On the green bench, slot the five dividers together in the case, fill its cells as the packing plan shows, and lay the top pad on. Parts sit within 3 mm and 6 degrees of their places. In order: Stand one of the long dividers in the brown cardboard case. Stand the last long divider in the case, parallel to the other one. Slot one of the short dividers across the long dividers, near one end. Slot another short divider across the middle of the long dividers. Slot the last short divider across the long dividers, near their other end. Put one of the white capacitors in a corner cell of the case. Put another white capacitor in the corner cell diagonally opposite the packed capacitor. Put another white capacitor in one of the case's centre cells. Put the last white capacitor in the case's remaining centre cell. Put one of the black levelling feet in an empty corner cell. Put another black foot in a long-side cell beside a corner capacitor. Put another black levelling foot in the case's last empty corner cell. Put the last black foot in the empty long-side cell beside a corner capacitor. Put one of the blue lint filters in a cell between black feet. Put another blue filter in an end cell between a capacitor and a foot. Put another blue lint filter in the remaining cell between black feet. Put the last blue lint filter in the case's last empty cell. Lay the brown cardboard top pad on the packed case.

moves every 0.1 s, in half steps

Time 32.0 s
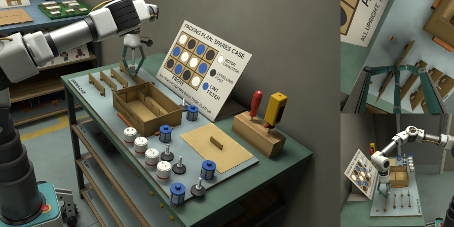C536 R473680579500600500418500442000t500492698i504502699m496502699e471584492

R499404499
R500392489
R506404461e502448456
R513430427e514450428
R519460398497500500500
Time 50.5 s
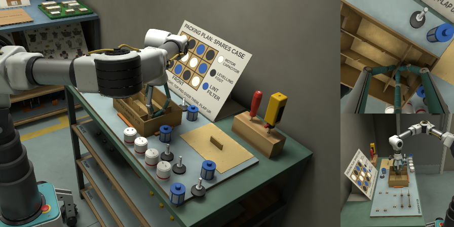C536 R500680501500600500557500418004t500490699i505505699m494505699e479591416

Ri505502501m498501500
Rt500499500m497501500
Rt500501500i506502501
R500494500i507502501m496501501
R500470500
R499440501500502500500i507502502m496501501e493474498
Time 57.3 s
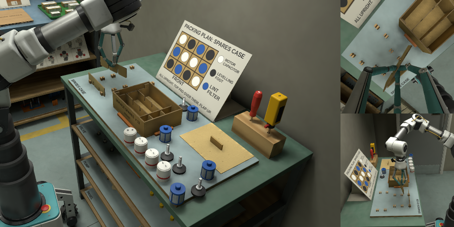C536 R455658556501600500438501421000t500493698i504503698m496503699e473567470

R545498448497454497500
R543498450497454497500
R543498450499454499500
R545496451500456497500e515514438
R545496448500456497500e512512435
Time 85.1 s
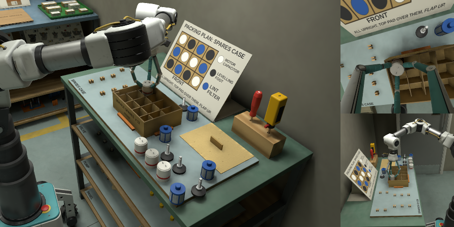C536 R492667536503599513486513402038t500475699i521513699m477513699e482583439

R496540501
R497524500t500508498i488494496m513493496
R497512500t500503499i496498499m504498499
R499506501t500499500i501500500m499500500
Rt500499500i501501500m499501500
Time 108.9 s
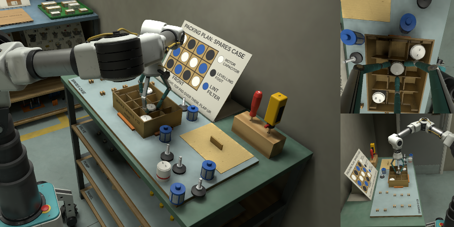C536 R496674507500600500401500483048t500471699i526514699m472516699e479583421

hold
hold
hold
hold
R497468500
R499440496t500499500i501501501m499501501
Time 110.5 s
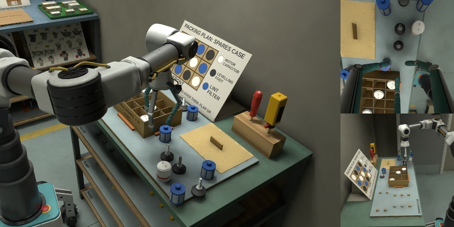C536 R504663464500600501401500483054t500467700i529517700m472517699e461590385

R521502377
R519502376
R519502382
R518504391
R513512421
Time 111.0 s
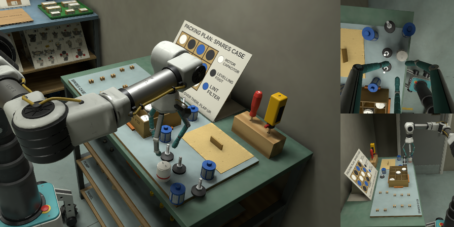C536 R509664436500600501401500483054t500467700i529517700m472517699e449600371

R507520452499500499500
R500518480
hold
R497500500
hold
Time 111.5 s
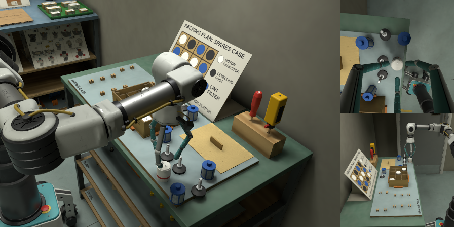C536 R511668430500600500401500483054t500467700i529517700m472517699e446603369

hold
R499512501
R497526500
R497536500
R497536500
R497528500
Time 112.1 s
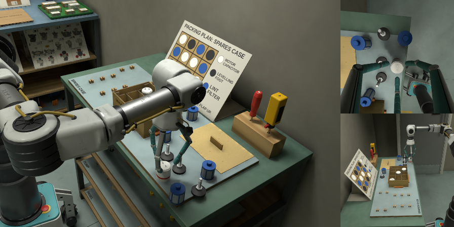C536 R511673430500600500401500483054t500467700i529517700m472517699e446604368

R499518501t500503500i497499500m501499501
R499510501t500509500i493496500m506496501
Rt500507500i494497500m505497500
R497500503t500505499i494496499m507496499
Rt500508498i490494497m512493497
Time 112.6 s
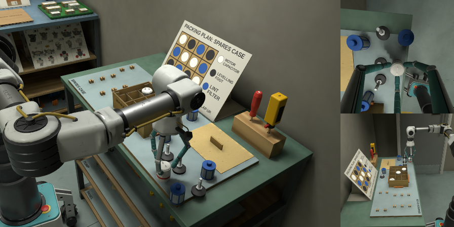C536 R511676430500600500401500483041t500474699i523513699m476514700e446604368

Rt500512496i485491495m516490495
Rm515491495
R497496500
hold
Ri486493496
hold
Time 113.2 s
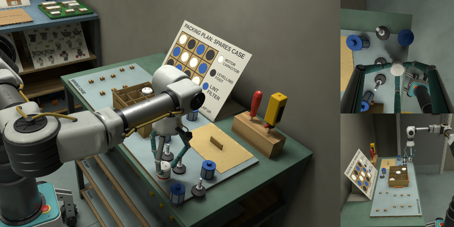C536 R511676430500600500401500483038t500475698i522513699m477514699e446604368

R497496500
hold
hold
R499464501
R497430503
R493398518t500510498m514490495
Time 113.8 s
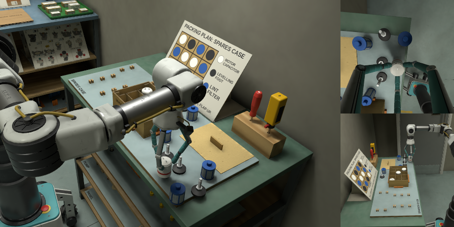C536 R511669430500600500401500483038t500475698i522513699m477514699e446604368

R487392538499500501500e519460520
R479414573e533450532
R473446604e544444546
R465476625
R465486631
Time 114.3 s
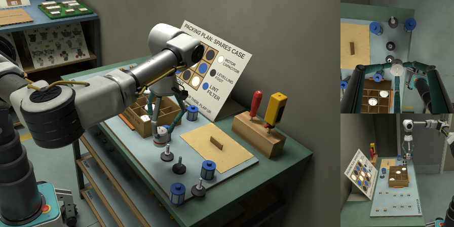C536 R506656449500600499401500483038t500475699i522513699m477513699e453593376

R464490632
R462492631e551458570
R464494632e551456579
R464492632e548456584
R464492632
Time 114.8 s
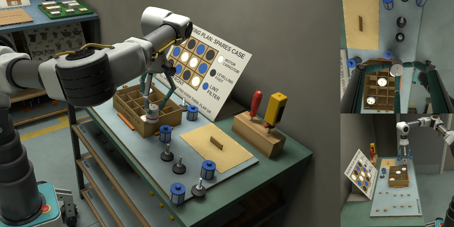C536 R498654479500600499401500483038t500475699i522513699m477513699e466582394

R464492632
R465494631
R464494629
R464492627e529476605
R467494618e522478601
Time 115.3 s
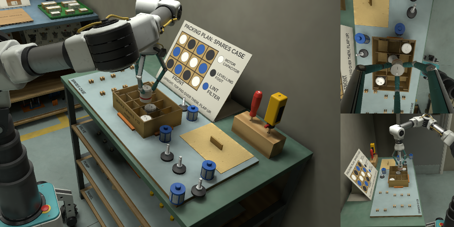C536 R491653508499600499401499483038t500475699i522513699m477513699e475575419

R473504590
R482516559
R490516527
hold
hold
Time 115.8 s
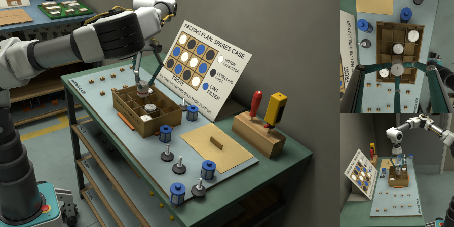C536 R488656518500600500401499483038t500475699i522513699m477513699e478574431

hold
hold
hold
hold
R499498501
hold
hold
R496498501
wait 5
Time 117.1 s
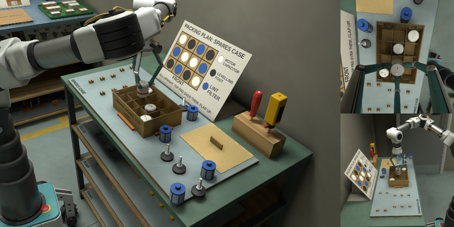C536 R488656518500600500401500483038t500475699i522513699m477513699e478574430

hold
R497516500
R497536500500500497500
R497556500
R499564501
R497562500500500500500
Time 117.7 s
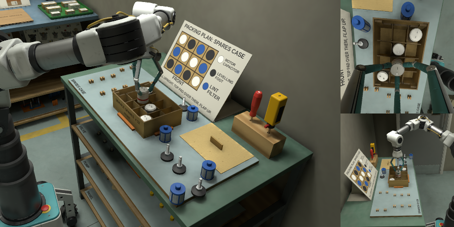C536 R489665518501600500401501483038t500475699i522513699m477513699e479577431

R497556500
R497538500
R497524500t500507498i490494497m511492497
R496510501t500502499i497498499m504497499
R496506501t500499500i501500500m499500500
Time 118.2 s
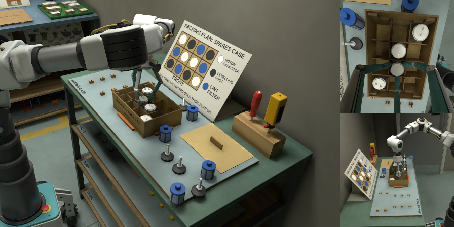C536 R489674518500600500401500483039t500474699i522512699m476513699e481582432

Rt500499500i501501500m499501500
Rt500499500i501501500m499501500
Rt500498500i502502500m498502500
Rt500496500i503502500m496503500
Rm495503500
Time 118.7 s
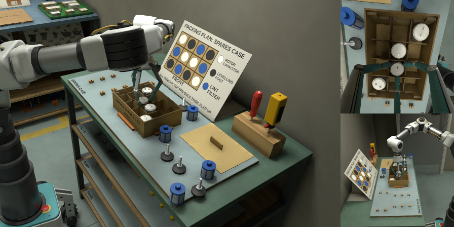C536 R489674518500600500401500483044t500471699i524514699m476514699e481582432

Rt500497500m494503500
Rt500499500m494503501
Rt500501500i502502500m494503501
Rt500501500i502502500m496502501
Ri502502500m501500500
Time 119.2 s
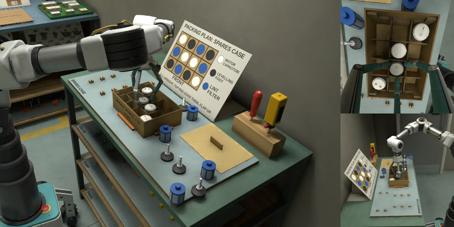C536 R489674518500600500401500483051t500469699i526515699m469517699e481582432

Ri502502501m503499500
Rm503498500
Ri503502501
hold
hold
R497496500t500499501i501501501m501500500e499496499
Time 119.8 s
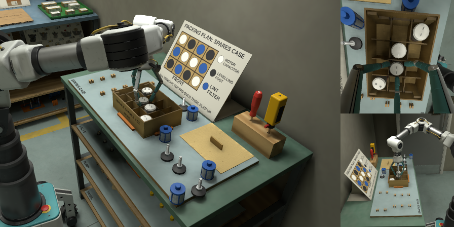C536 R488674518500600500401500483049t500469699i526515699m472516699e481582432

R497492500t500501501i499500501m502499500
Rt500504501i497498501m504498500
Rt500505500i496497500m504498500
Rt500504500i497498500m504498500
Rt500505499i495497499m505497499
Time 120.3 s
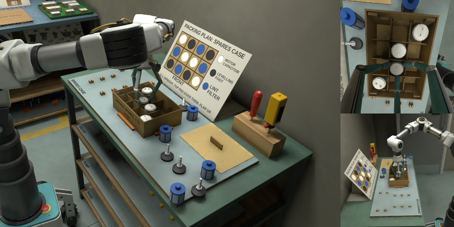C536 R489674518500600500401500483040t500473700i523513700m477514699e480581432

Rt500507498i491495498m508495498
Rt500505498i494497498m505497498
Rt500504499i496498499m505497499
Rm504497499
Ri498499500
Rt500503500m503498500
Rt500502500m502498500
Rt500501500i499499500m502499500
Ri499500500m501499500
Rt500500499i501500500m500500499
Rt500499500i501501500m499500500
Rt500498500i502501500m498501500
Rt500497500i503502500m498501500
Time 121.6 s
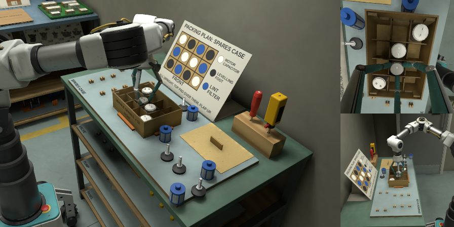C536 R489673518500600500401500483039t500474699i521512699m477514699e480581432

Rt500495500i505503500m496502500
Ri505503500
hold
hold
hold
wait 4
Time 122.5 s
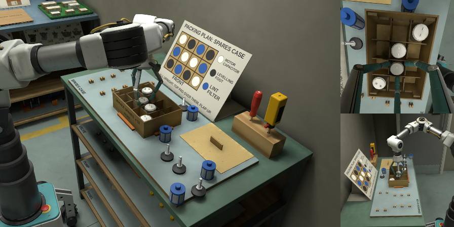C536 R488674518500600500401500483049t500469699i527516700m473516699e480581432

R499470501
R503442503t500502500i497499500m502499500
R528430509500502500500t500508500i493496500m507496500
R559440515500504500500t500511500i489494500m510494500
R592468523t500501500i498498500m502499500
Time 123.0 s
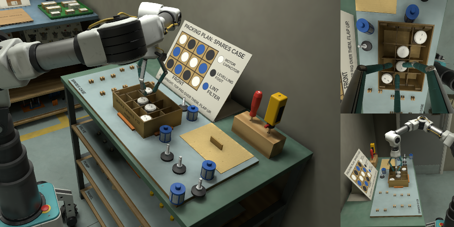C536 R495663519500600500401500484031t500478699i519511700m481511699e480578432

R610490527500504500500t500505499i492495498m507496498
R615504528500506500500t500504500i497498500m503498500e512520553
R617506529t500504499i495497499m505497499
R613506527500506497500t500499501i500500501m499501501
R604508525500506497500t500501500i498499500m501499500
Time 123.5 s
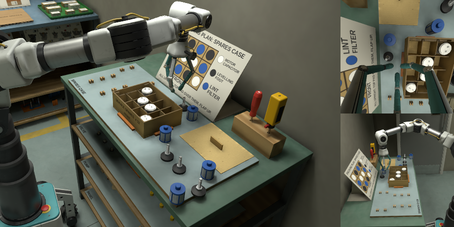C536 R522664526499600500401499488024t500480699i515508699m484509699e482582445

R575516517t500506499i494496498m506497498
R544522511t500500501i500501500m500500501
R515518505t500499501i503502501
hold
hold
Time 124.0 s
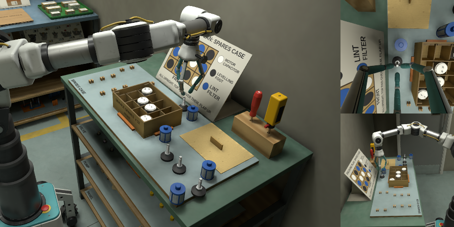C536 R530667527500600500401500490024t500481700i515509699m484509700e483586452

R497498500
hold
R497500500
R496510501
R496522501500502500500
R496532501
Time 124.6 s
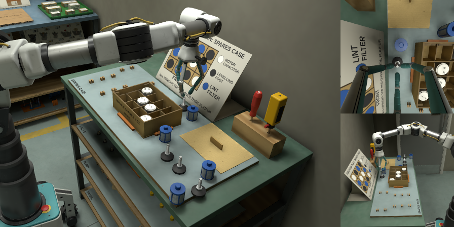C536 R530669527500600500401500490024t500481700i516509700m484509700e483587451

R497532500t500503500i498498500m503498500
R496526501t500505500i496497500m505497500
R496516501t500505500i495497500
R496508501t500505500i495498500m505497500
R497502500t500505500i495498500m505497500
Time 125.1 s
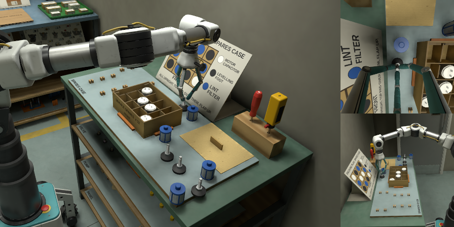C536 R530675527500600500400500491012t500487700i511506700m489506700e484590451

Rt500505500i495498500m505497500
Rt500505500i495497500m501499500
Rt500503499i496497498m505497498
Rt500508496i490494495m512493494
Rt500510495i488492493m515492493
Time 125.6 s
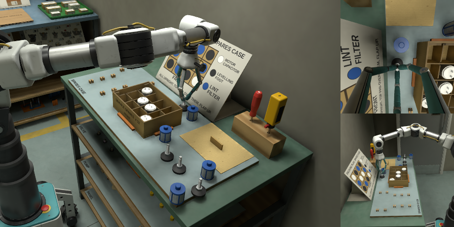C536 R530675527500600500400500491005t500491699i508505699m492504699e484590451

R496492501i488493494m513492494
R496466501t500509497i488493495
R496434499
R490404490501504499500
R481394474500510500500
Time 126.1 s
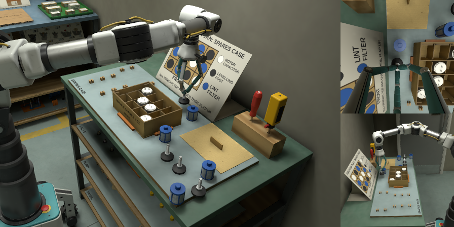C536 R529664526500600500400500492004t500492699i508505699m493504699e483586450

R463410444500524500500e486450436
R448438417500534500500t500511496i485492494m515491494e482456403
R438464401500540500500t500512496i483491493m517490493
R439478403500540500500t500513495m518490492
R452498427499532501500
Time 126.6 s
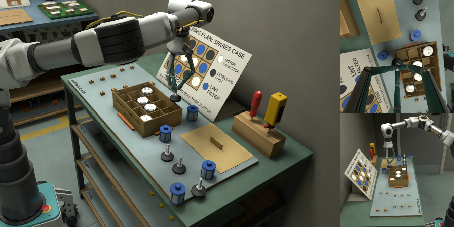C536 R518653508501600501402501518004t500492699i508505699m493504699e478576429

R467512454499520501500
R483514480i482491492
R492506494499504501500
hold
R496498501499500501500
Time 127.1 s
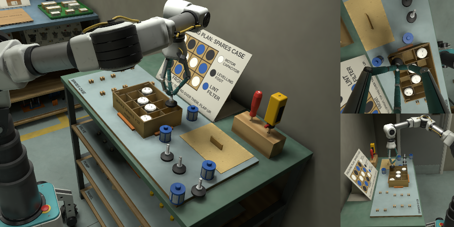C536 R515655503501600500403501525004t500492699i507505699m493505699e477577423

hold
hold
hold
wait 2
R499516501
R497536503
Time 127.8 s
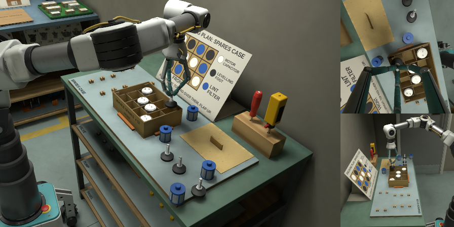C536 R515657504500600500403500524004t500492699i507505699m493505699e477577423

R496558501
R497566500
R497566500
R499558499e506522497
R497540500
